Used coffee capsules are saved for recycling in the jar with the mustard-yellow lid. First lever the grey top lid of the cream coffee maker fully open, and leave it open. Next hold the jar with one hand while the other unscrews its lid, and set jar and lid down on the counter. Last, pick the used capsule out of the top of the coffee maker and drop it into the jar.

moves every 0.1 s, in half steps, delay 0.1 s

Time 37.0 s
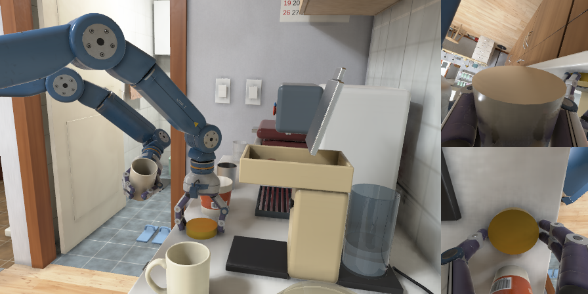C513 R488598446500600499401500516092t500443645i512553647m488553647e433488405 L442584461494541409596527505017t500522642i512488644m488488643e382511484

Rm500501500
hold
Rt500501500
Lm500507498
R494498498
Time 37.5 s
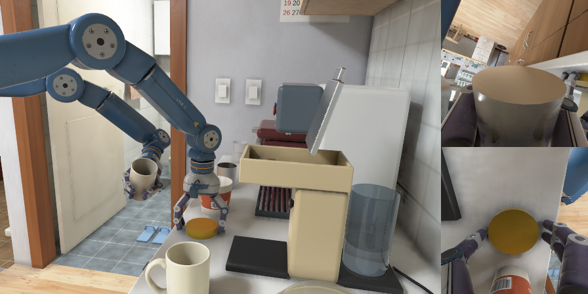C513 R488598446500600499401500516092t500445645i512554647m488554647e433488405 L442584461494541409596527505017t500522642i512488644m488488643e382511484

hold
hold
hold
R496488498
R494480498502502500500
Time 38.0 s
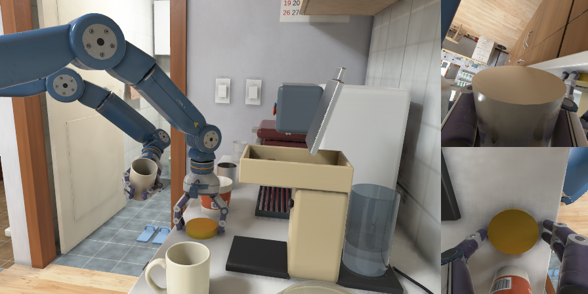C513 R488598446500600499401500516092t500445645i512554647m488554647e432487405 L442584461494541409596527505017t500522642i512487644m488488643e382511484

R488466499502512502500
R482454505504526504500
R467448511506548510500
R455446514507570514500i500501500
R447448518507586518500t500505500i500497500m500497500
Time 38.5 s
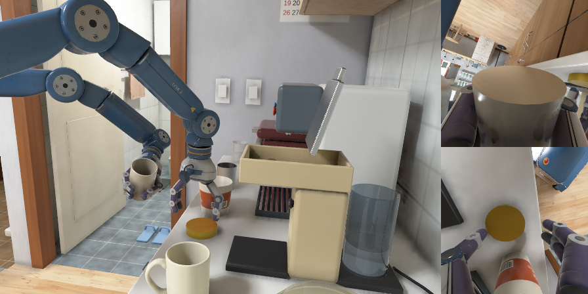C513 R482586448494600505413492549092t500445645i512554647m488554647e429478404 L442584461493541409596527505017t500522642i512487644m488488643e382512484

R443450521507596524500t500502500i500498500m500498500
R441450523505600528500t500506500i500495500m500495500
R439450523503602530500t500498500i500501500m500500499
R439450523501602532500t500504500i500496500m500496500
R439452523498600534500t500498500i500501500m500502500
